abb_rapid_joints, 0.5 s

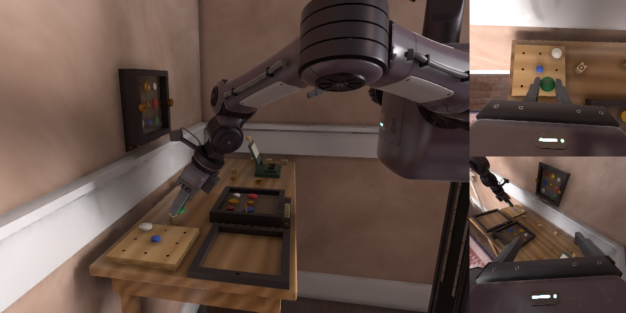R joints 120 137 -73 135 -63 41 -116, 334 -381 350, 80 48 -36, 59 -74 31, 110. L joints 107 37 -116 100 -55 -17 -35, 612 147 99, 54 -4 -84, -8 -100 0, 30. Torso joints 608. Base. Camera 368 771 383, 17 -95 -25, -98 -17 0
T_ROB_R: MoveAbsJ [120.1,137.3,-72.9,135.2,-62.8,40.5,-116.2], vmax, fine, tool0;
T_ROB_R: g_MoveTo 110.0;
T_ROB_L: MoveAbsJ [107.4,37.3,-115.7,99.9,-54.6,-16.8,-34.6], vmax, fine, tool0;
T_ROB_L: g_MoveTo 30.2;
Set_torso [608.2];
Set_base [0.0,0.0,0.0];

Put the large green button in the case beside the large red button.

T_ROB_R: MoveAbsJ [120.1,137.2,-72.8,135.2,-62.8,40.6,-116.0], vmax, fine, tool0;
T_ROB_L: MoveAbsJ [107.2,27.1,-111.8,108.9,-60.2,-20.9,-21.6], vmax, fine, tool0;
T_ROB_L: g_MoveTo 1.3;
Set_base [0.0,0.2,0.0];
